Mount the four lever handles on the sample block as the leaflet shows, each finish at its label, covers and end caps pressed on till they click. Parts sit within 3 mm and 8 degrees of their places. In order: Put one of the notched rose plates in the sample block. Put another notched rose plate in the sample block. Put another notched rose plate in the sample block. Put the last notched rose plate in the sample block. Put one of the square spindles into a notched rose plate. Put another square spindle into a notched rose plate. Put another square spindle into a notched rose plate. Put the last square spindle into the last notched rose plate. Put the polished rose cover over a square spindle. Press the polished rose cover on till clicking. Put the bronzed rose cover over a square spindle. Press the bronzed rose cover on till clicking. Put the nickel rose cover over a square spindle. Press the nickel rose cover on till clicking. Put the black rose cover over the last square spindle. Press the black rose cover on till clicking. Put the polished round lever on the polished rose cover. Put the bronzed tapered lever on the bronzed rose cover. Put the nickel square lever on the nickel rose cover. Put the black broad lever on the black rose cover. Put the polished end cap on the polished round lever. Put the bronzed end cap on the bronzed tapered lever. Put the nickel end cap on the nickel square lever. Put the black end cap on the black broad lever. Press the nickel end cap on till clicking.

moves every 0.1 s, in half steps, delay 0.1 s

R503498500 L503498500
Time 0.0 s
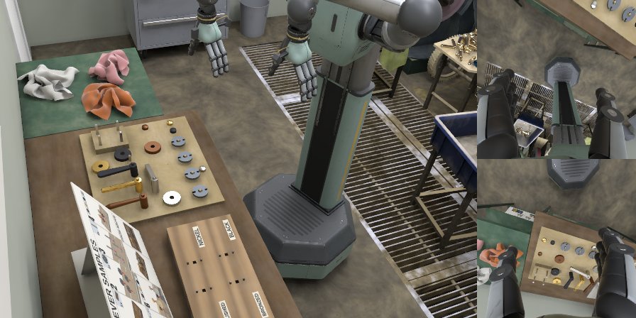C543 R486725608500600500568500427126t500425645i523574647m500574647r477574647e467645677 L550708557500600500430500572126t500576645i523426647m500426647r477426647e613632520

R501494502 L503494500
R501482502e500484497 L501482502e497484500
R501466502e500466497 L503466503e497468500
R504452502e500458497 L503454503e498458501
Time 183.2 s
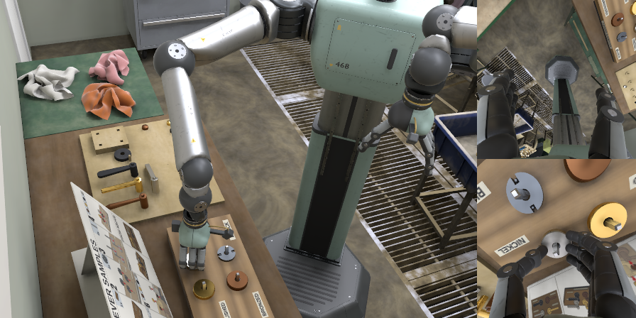C543 R486775449500600500491500400028t500476644i523523646m500522646r477523646e470665509 L600685457500600500405500530126t500576645i523426647m500426647r477426647e672609455

R499474511t500481501i500510500m500518501r500511500
R491446518t500484500i500511500m500522500r500511500
R479438540500506500500i500511500m500512499r500512500
R461448567500514500500i500509500m500505499
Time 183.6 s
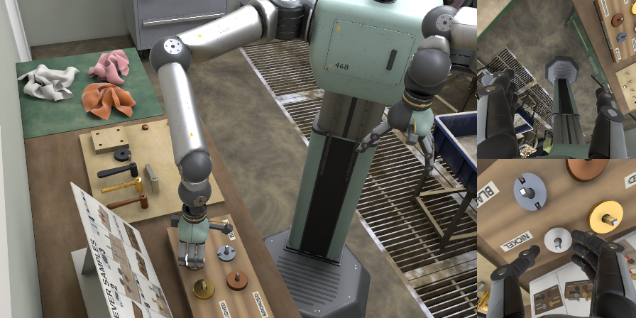C543 R485770450500600500491500400059t500461646i523533647m500538647r477533646e468662513 L599686457500600501405500530126t500576645i523426647m500426647r477426647e672609455

R449466587500518500500m500499500
R443478592500520500500t500499500m500499500e459486589
R445488591500522500500e467486590
R446494589500522500500
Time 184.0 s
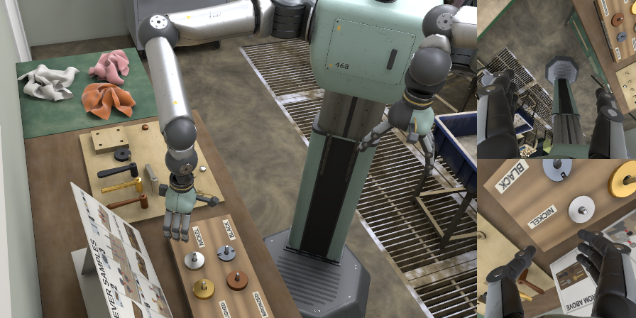C543 R475762467500600500479500402068t500456645i523541647m500542647r477541646e458658531 L600685458500600500405500530126t500576645i523426647m500426647r477426647e672609455

R446496592502522499500
R444498593502522499500
R444500593500522500500
R446502592501520502500
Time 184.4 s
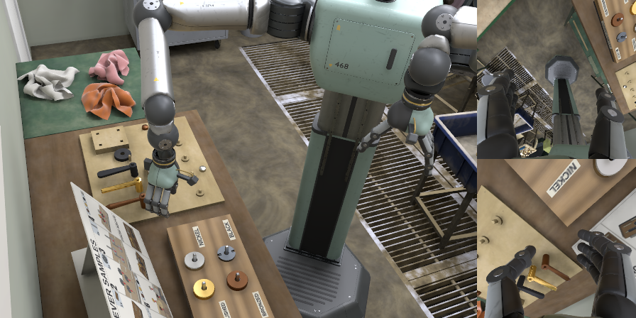C543 R463761487501600500463500407068t500456645i523542647m500542647r477542646e453658553 L599685457500600501405500530126t500576645i523426647m500426647r477426647e672609455

R444504593501520502500
R446506592500522500500
R447508594500522500500
R446510592501522502500
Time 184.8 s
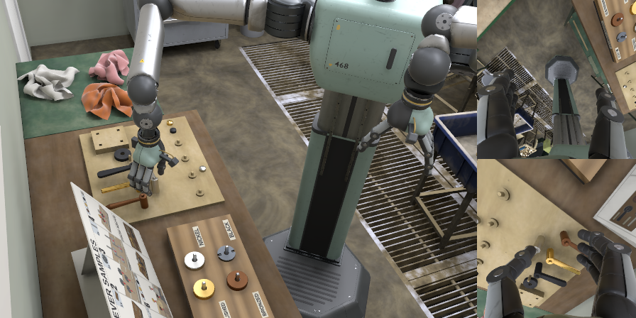C543 R451762507500600499448500415068t500456645i523542647m500542647r477542646e453659574 L599685457500600501405500530126t500576645i523426647m500426647r477426647e672609455

R445512591501520502500
R447512591500520500500
R447514591500522500500e521504558
R447516591501522502500e520506551
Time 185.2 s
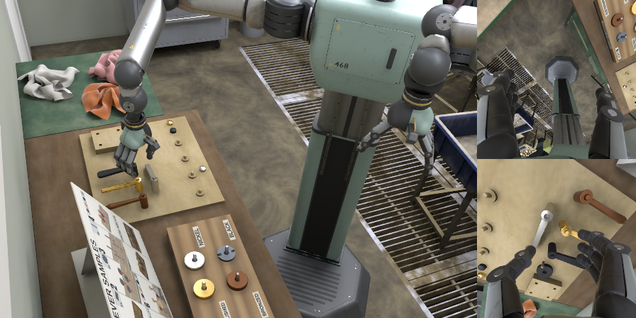C543 R439765527500600500435500424068t500456645i523542647m500542647r477542646e457659590 L599685457500600501405500530126t500576645i523426647m500426647r477426647e672609455

R447520591501520502500e517506540
R449524590500520500500e516500533
R455526578500518500500e512502521
R465526562501512502500
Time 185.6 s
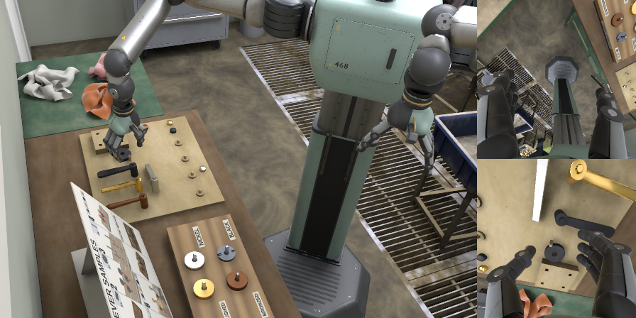C543 R427770547501600500424500435068t500456645i523542647m500542647r477542646e462660600 L599685457500600500405500530126t500576645i523426647m500426647r477426647e672609455

R477522542501506502500
R487518526
R494512512
R501508507
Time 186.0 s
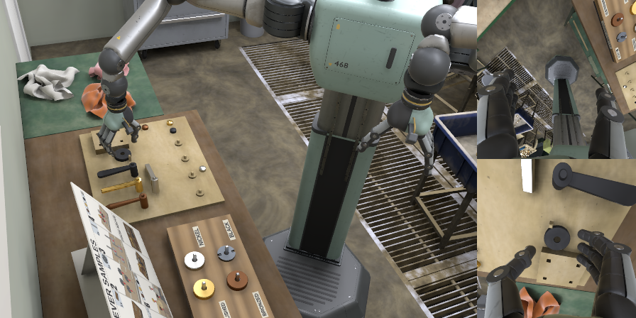C543 R421776556501600500420501440068t500456645i523542647m500542647r477542646e462660601 L599685457500600500405500530126t500576645i523426647m500426647r477426647e672609454

R503504503
hold
hold
hold
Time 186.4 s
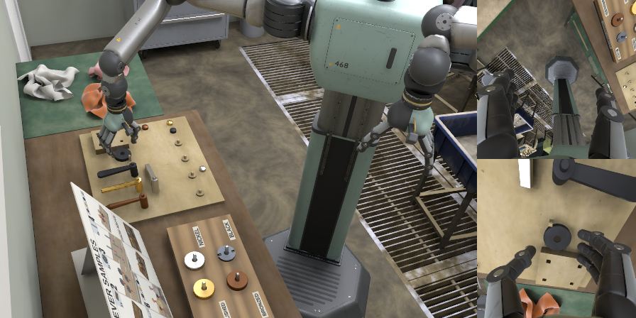C543 R421778557500600500420500440068t500456645i523542647m500542647r477542646e462660600 L599685457500600500405500530126t500576645i523426647m500426647r477426647e672609454

R502514499
R503530497
R502530499
R503524500
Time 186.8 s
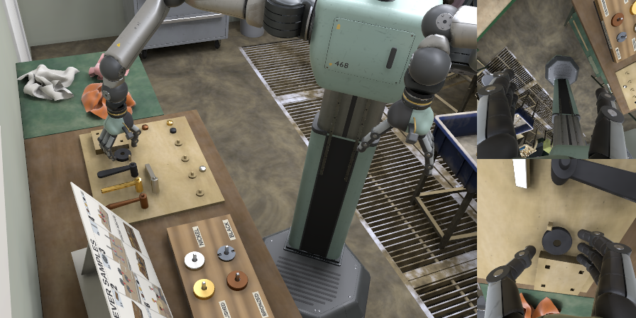C543 R421782557501600501420501440068t500456645i523542647m500542647r477542646e461661597 L599685457500600500405500530126t500576645i523426647m500426647r477426647e672609454

R503516500
R503508500e494492487
hold
R504500502
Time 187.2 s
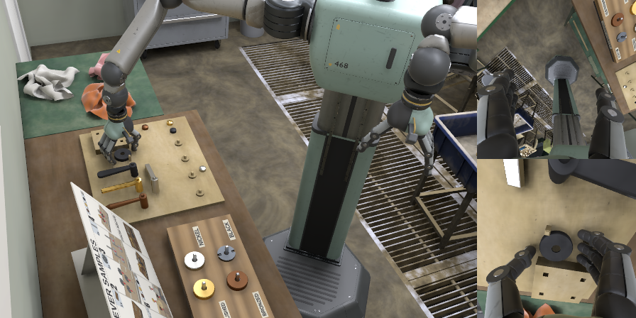C543 R421785557500600500420500440069t500456645i523542646m500542647r477542646e459660594 L599685457500600500405500530126t500576645i523426647m500426647r477426647e672609455

hold
R501500502t500502500i500498500m500498500r500498500
R501500502500500500500t500505500i500495500m500495500r500495500
Rt500508500i500492500m500492500r500491500
Rt500511500i500489500m500489500r500489500
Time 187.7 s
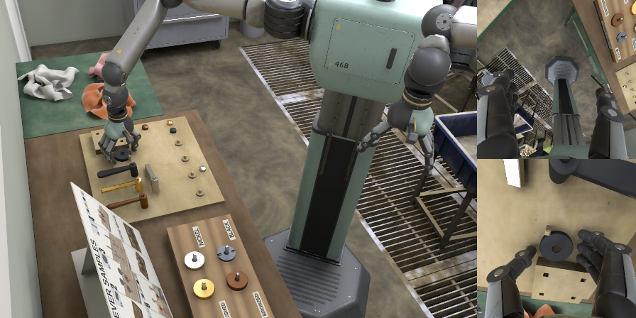C543 R421785557500600500420500440066t500458645i523542646m500541646r477540646e459660594 L599685457500600500405500530126t500576645i523426647m500426647r477426647e672609455

Rt500512500i500488500m500488500r500489500
Rt500499500i500488500m500488500r500489500
Ri500488500m500501500r500495500
Ri500495500m500500499r500496500
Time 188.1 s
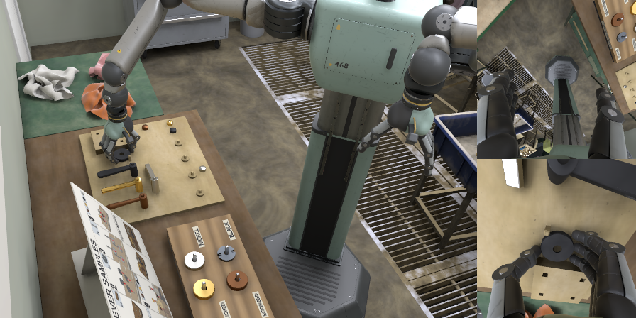C543 R421785556500600499420499440052t500466646i523531647m500535647r477527647e459660594 L599685457500600501405500530126t500576645i523426647m500426647r477426647e672609455

Ri500496500
Rt500507499i500499500m500496500
Rt500514497i500496499m500493499r500495498
Rt500519496i500493498m500491499r500492498
Ri500492498m500491499
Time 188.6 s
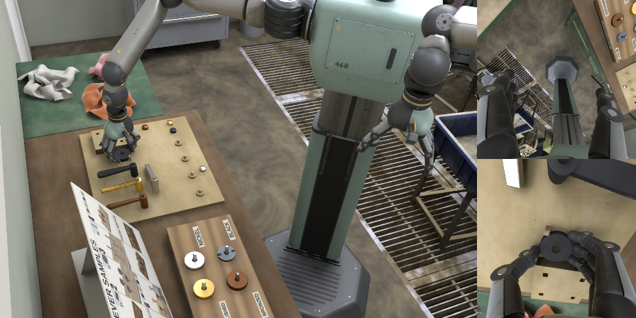C543 R421785556500600500420500440051t500465645i523527647m500534646r477525647e459660594 L599685457500600500405500530126t500576645i523426647m500426647r477426647e672609455

Ri500491498m500489498r500491498
Rt500516496
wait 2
R503488503
R504474505
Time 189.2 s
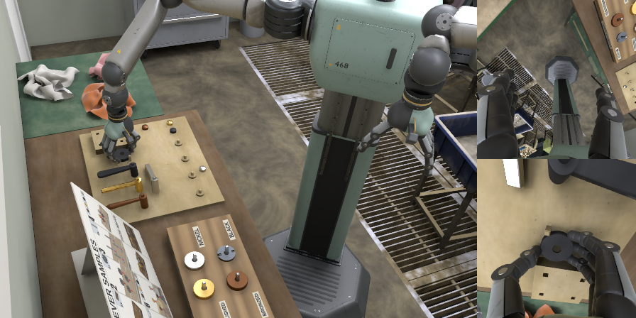C543 R421785557500600500420500440050t500467645i523526646m500534646r477524646e459660594 L599685457500600500405500530126t500576645i523426647m500426647r477426647e672609455

R503450500
R509432495
R530434471500496500500
R552446443500490500500
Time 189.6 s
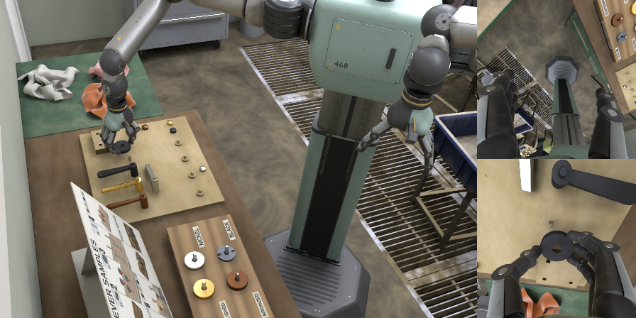C543 R422774556500600500420500440050t500467645i523526646m500534646r477524646e462658600 L599685457500600500405500530126t500576645i523426647m500426647r477426647e672609455

R565462427500484500500
R568472422500480500500
R570478424502480499500
R573480421500480497500
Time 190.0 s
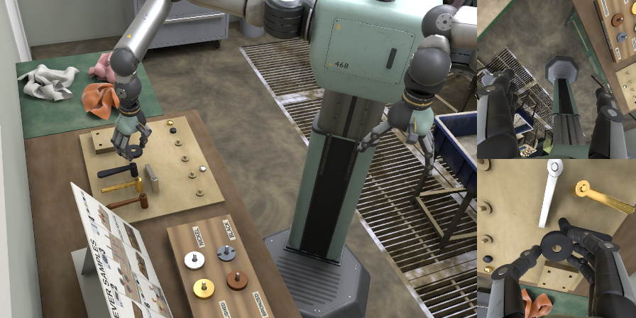C543 R435767540500600500428499430050t500467645i523526646m500534646r477524646e461658599 L599685457500600501405500530126t500576645i523426647m500426647r477426647e672609455

R571484422499480498500
R571486422500480500500
R573488421500480500500
R574488423499480498500
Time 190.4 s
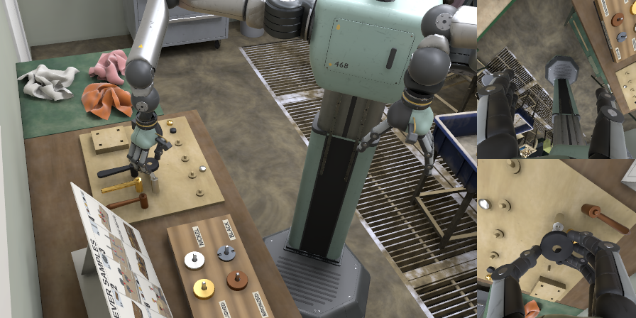C543 R450763522500600500440500420050t500467645i523526646m500534646r477524646e457658589 L599685457500600500405500530126t500576645i523426647m500426647r477426647e672609455

R573490421499480498500
R571490422500482500500
R572492424500482500500e489502406
R574494423500480500500e494496403
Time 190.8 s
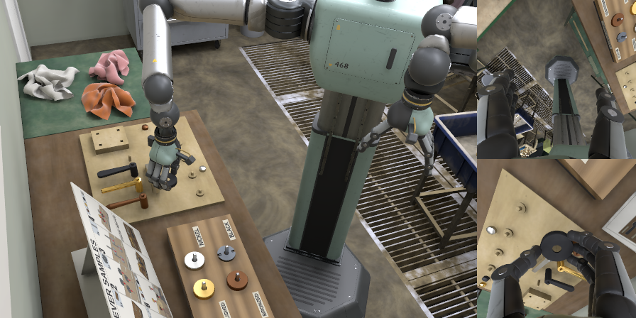C543 R465762505500600500452500412050t500467645i523526646m500534646r477524646e453660573 L599685457500600500405500530126t500576645i523426647m500426647r477426647e672609455

R573494421500480500500
R571494422500480500500
R572496424499480498500
R572498424499480498500
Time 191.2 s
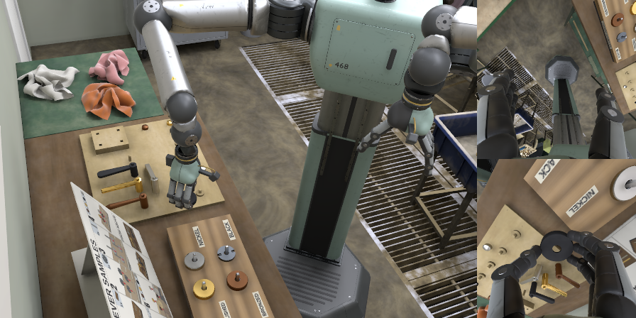C543 R480761487500600500466500406050t500467645i523526646m500534646r477524646e453660551 L599685457500600500405500530126t500576645i523426647m500426647r477426647e672609455

R572500424500480500500
R574502420498480501500e537504393
R573506421497480500500e542502399
R571510425499480498500
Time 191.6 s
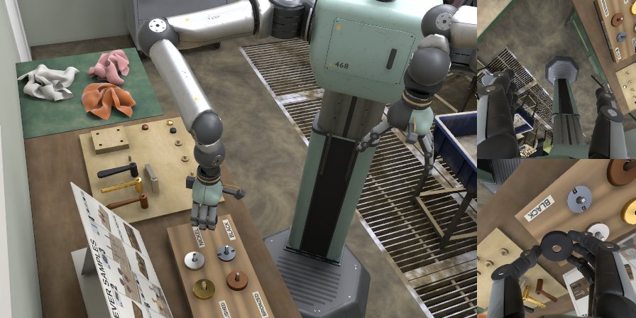C543 R495762470500600500481500402050t500467645i523526646m500534646r477524646e459661529 L599685457500600500405500530126t500576645i523426647m500426647r477426647e672609455

R558512441500486500500
R543512458498492501500
R527514476
R514514486
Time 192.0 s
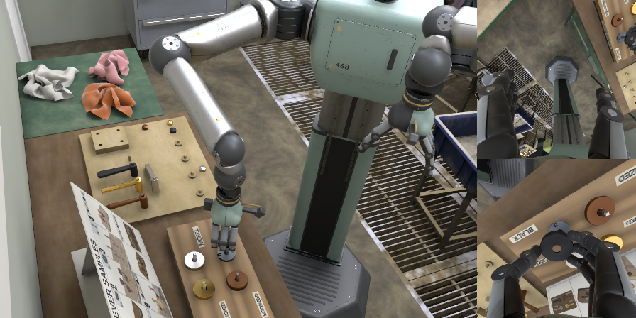C543 R507765458500600500490500400050t500467645i523526646m500534646r477524646e468663513 L600685457500600501405500530126t500576645i523426647m500426647r477426647e672609455

R506510495
R504504499
R501502502
R501500502500498500500
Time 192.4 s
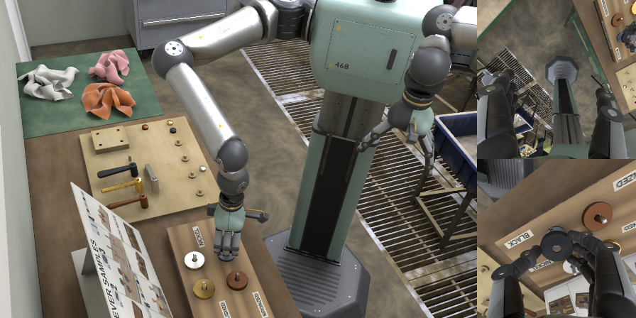C543 R508767456500600500490500400050t500467645i523526646m500534646r477524646e470665510 L599685457500600500405500530126t500576645i523426647m500426647r477426647e672609455

hold
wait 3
R500498503
hold
hold
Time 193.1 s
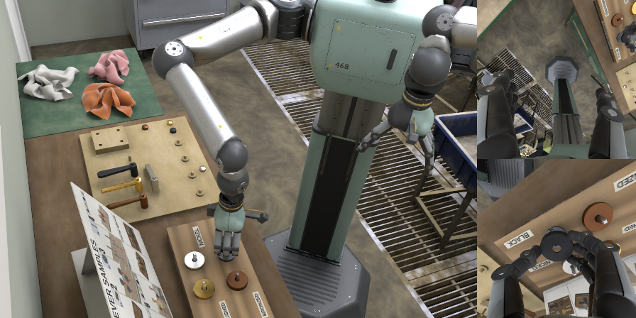C543 R508767456500600500491500400050t500467645i523526646m500534646r477524646e470665510 L600685457500600501405500530126t500576645i523426647m500426647r477426647e672609455

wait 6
R500500503
R500506503
R501516504
R503526503
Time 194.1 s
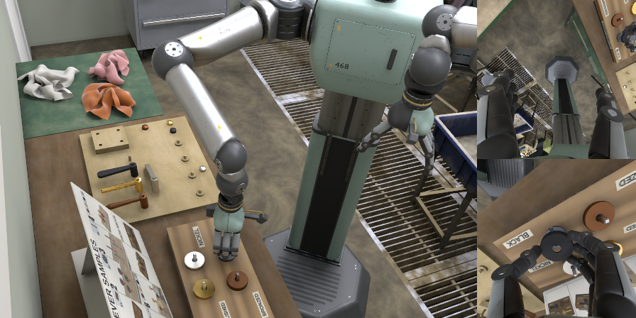C543 R507769456500600500491500400050t500467645i523526646m500534646r477524646e470666510 L600685457500600500405500530126t500576645i523426647m500426647r477426647e672609455

R501528502
R501524502
R501516502
R501512502
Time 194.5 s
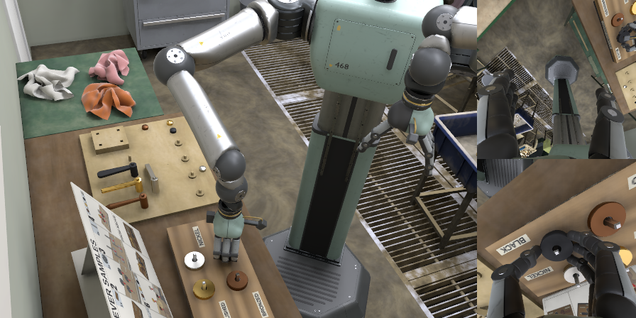C543 R507775456500600500491500400050t500467645i523526646m500534646r477524646e471669510 L600685457500600501405500530126t500576645i523426647m500426647r477426647e672609455

R501510502
R503508503
hold
R501500502
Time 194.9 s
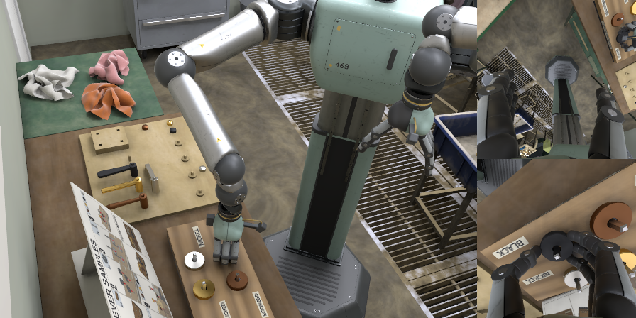C543 R507777456500600500491500400050t500467645i523526646m500534646r477524646e471670510 L600685457500600500405500530126t500576645i523426647m500426647r477426647e672609455

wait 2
Rt500512498i500494499m500491499r500494499
Rt500504500i500498500m500497500r500498500
Rt500499500i500501500m500501500r500501500
hold
Ri500501500m500501500
Rt500499500i500501500m500501500r500501500
Rt500497500i500503500m500503500r500503500
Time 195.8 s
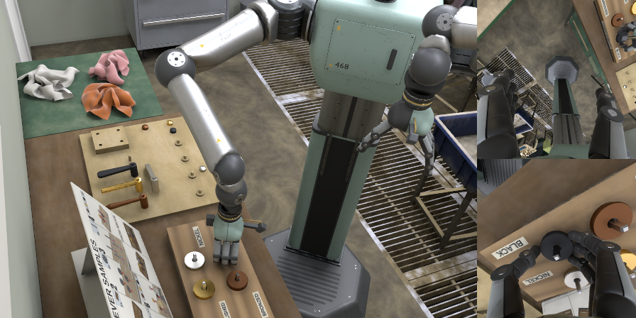C543 R507777456500600500491500400053t500464645i523527647m500536647r477525647e471671510 L600685457500600500405500530126t500576645i523426647m500426647r477426647e672609455

Rt500496500i500505500m500504500r500505500
Ri500504500m500503500
Rt500499500i500506500m500501500r500506500
R501496502t500501500m500499500r500506500
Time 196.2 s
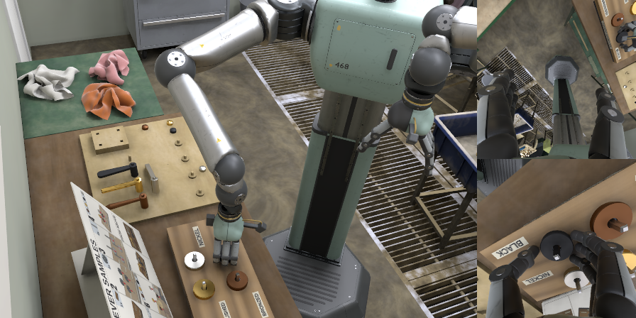C543 R507777456500600500491500400060t500462645i523531647m500539647r477530647e471671510 L600685457500600500405500530126t500576645i523426647m500426647r477426647e672609455

R501490502m500498500
R501484502t500502500i500498500r500499500
R501484502t500505500m500495500
R501486502t500504500m500495500
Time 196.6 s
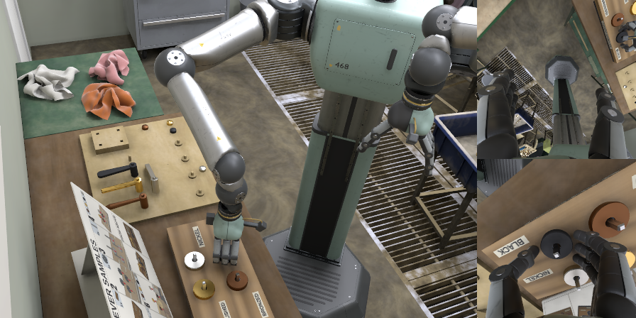C543 R507775456500600500491500400058t500462645i523535647m500538647r477534647e471670510 L600685457500600501405500530126t500576645i523426647m500426647r477426647e672609455

R501490502t500501500i500499500m500499500
Rt500504499i500497499m500498499r500497499
Rt500501500i500499500m500498500r500499500
Rt500502500i500499500r500498500
Rt500504500i500496500m500496500r500496500
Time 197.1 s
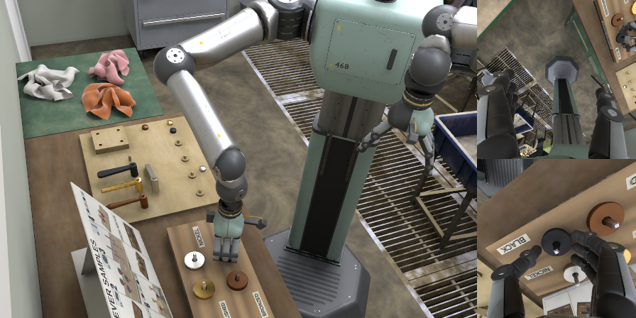C543 R507774456500600500491500400049t500466645i523531646m500533646r477531646e470669510 L600685457500600501405500530126t500576645i523426647m500426647r477426647e672609455

Rt500505500m500495500r500495500
Rt500505500i500495500m500495500r500495500
Rt500505500i500496500m500495500r500495500
Rt500505500i500496500m500495500r500497500
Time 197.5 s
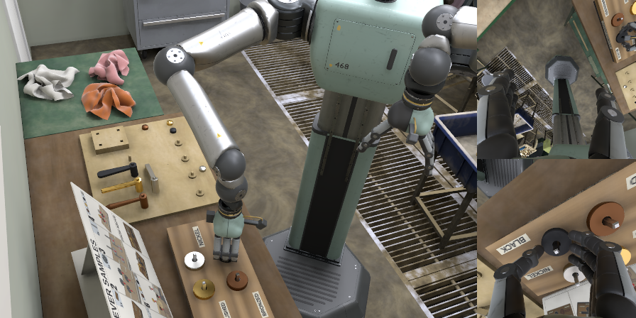C543 R507774456500600500491500400039t500471645i523527646m500528646r477526647e470669510 L600685457500600500405500530126t500576645i523426647m500426647r477426647e672609455

Rt500502500i500499500m500499500r500499500
Rt500507498i500497499m500497499r500496499
R501500502t500501500i500501500m500501500r500500501
R501506502t500504499i500498500m500498500r500498500e505498493
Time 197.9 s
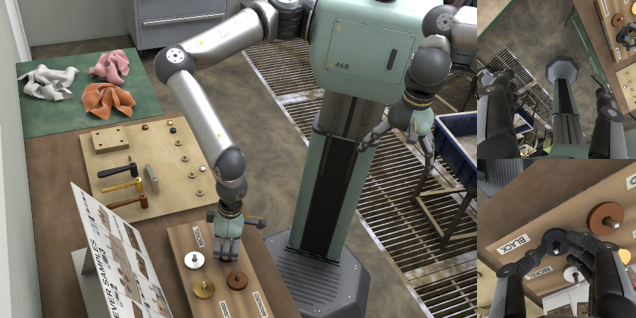C543 R507774456500600500491500400031t500476644i523524646m500524646r477523646e470669510 L600685457500600500405500530126t500576645i523426647m500426647r477426647e672609455

R501510502t500498501i500500501m500500501r500501501
R501512502m500499501r500501500
R501514502r500501500
R503516503
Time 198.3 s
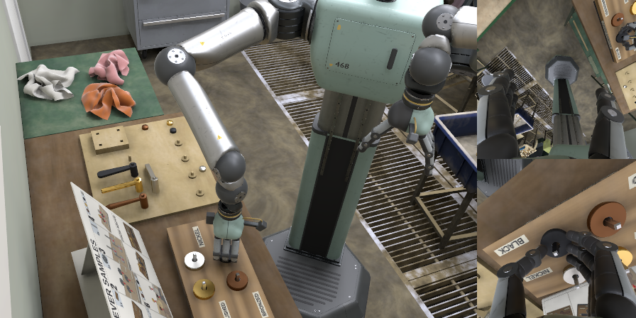C543 R507775456500600500491500400030t500476644i523524647m500523646r477523647e471669509 L600685457500600500405500530126t500576645i523426647m500426647r477426647e672609455

Rt500498501i500499500
hold
hold
R502502506t500496502i500502500m500503501r500502500
